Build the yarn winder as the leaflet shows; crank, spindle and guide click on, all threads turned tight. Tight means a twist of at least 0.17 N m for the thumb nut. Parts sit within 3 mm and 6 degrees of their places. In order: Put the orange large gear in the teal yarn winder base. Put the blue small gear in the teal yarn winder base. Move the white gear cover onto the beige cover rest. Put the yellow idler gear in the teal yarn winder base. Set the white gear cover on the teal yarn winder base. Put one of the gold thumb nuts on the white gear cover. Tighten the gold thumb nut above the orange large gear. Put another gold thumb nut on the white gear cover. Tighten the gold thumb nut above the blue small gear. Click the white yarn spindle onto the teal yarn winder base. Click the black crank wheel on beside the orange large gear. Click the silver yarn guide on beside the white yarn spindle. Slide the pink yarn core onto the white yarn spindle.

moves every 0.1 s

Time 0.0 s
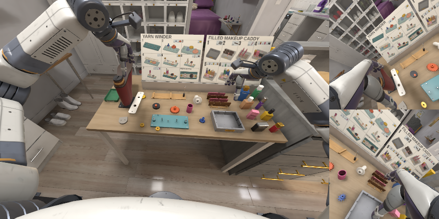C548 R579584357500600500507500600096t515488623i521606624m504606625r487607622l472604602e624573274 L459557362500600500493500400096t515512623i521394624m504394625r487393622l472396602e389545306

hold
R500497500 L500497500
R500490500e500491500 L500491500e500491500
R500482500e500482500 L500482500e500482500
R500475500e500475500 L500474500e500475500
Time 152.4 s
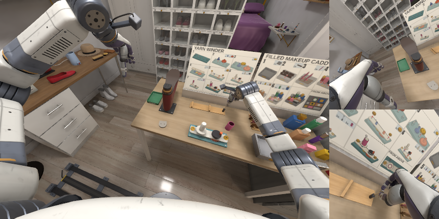C548 R605629381503600505545494589000t515536624i516558625m506544575r490540566l478539560e607601277 L459557362500600500493500400096t515512623i521394624m504394625r487393622l472396602e389545306

Rt500505500i501495500
Rt500505500i501495500
Rt500505500i500495500
Rt500502499i500498499
Rt501506497i501493497m500500498r500500499l501500499
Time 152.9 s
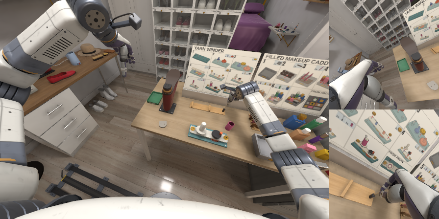C548 R605629381503600506545494589000t515540625i516553626m506544574r490540566l478539560e607601277 L459557362500600500493500400096t515512623i521394624m504394625r487393622l472396602e389545306

Rt501511495i502489495m500500497r500500497l501500497
Rt501513495i502488495m500500497
Rt501512496m500500497r500500497l501500497
Rm500500497r500500497
R500495500m500500497r500500497l500500498
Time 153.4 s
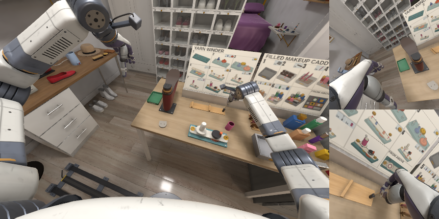C548 R605629381503600505545494589000t515541624i517552625m506544569r490540562l479539556e607601277 L459557362500600500493500400096t515512623i521394624m504394625r487393622l472396602e389545306

R500487500m500500497r500500497l500500498
R492479496
R479475487m500500497r500501497l500501498
R464478479
R455483472500501500500t502511496m500500497l500501498
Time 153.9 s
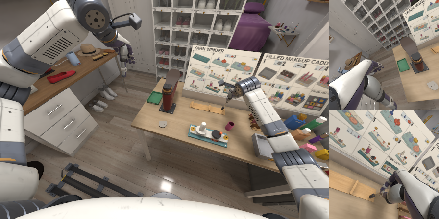C548 R596620376503600506545493589000t515541624i517552625m506544565r490541558l479540553e608601276 L459557362500600500493500400096t515512623i521394624m504394625r487393622l472396602e389545306

R449489469r499501499
R447494468e493510498
R447496468m500501499r500501499l500501499
R448499468499501500500
R448500468
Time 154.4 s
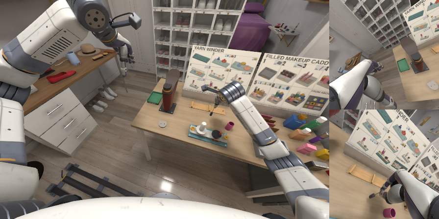C548 R570617360503600506546493588000t515541624i517552625m506545563r490542556l478541551e604606275 L459557362500600500493500400096t515512623i521394624m504394625r487393622l472396602e389545306

R447503468r499501499
R452505471
R458507475
R470509482
R480511488499501501500
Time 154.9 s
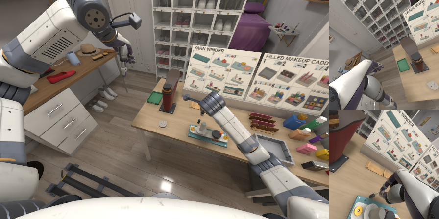C548 R550620348503600506547493588000t515541624i517552625m506545563r489542556l478542551e594613277 L459557362500600500493500400096t515512623i521394624m504394625r487393622l472396602e389545306

R491510494
hold
hold
R500500500
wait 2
R499501499501500499500
R498503499501500498500
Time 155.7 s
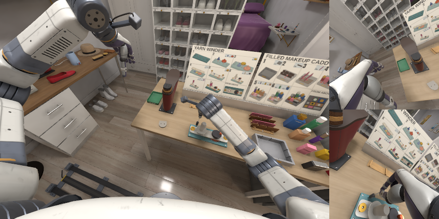C548 R548622347503600506547494588000t515541624i517552625m506545563r489542556l478542551e592615276 L459557362500600500493500400096t515512623i521394624m504394625r487393622l472396602e389545306

R498505499501500498500e502499499
R499506500
R500506500
R500506500
R500506500
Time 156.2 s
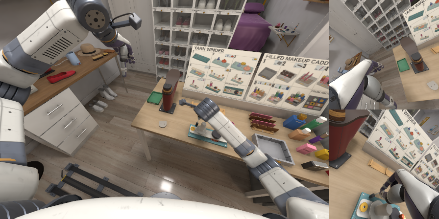C548 R548624347505600507547492588000t515541624i517552625m506545563r489542556l478542551e593615275 L459557362500600500493500400096t515512623i521394624m504394625r487393622l472396602e389545306

R500507500
R500507500
R500506500
hold
hold
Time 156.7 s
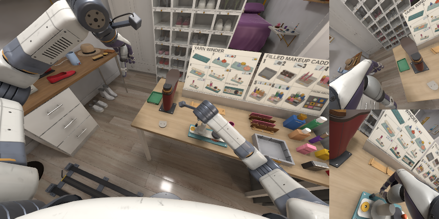C548 R548627347505600507547492588000t515541624i517552625m506545563r489542556l478542551e593616274 L459557362500600500493500400096t515512623i521394624m504394625r487393622l472396602e389545306

R500500500
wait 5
R500501500
R500503500
R500505500
R500507500
R501509500
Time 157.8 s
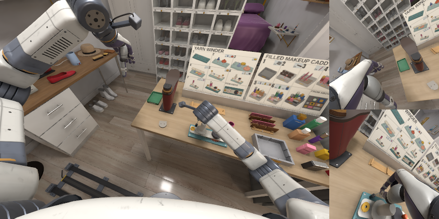C548 R548627347504600508547491588000t515541624i517552625m506545563r489542556l478542551e593616274 L459557362500600500493500400096t515512623i521394624m504394625r487393622l472396602e389545306

R501510499
R501511499
R500512499
R501501501500500500500
R500501500499500500500t501505498i501495498r500500501l500500501
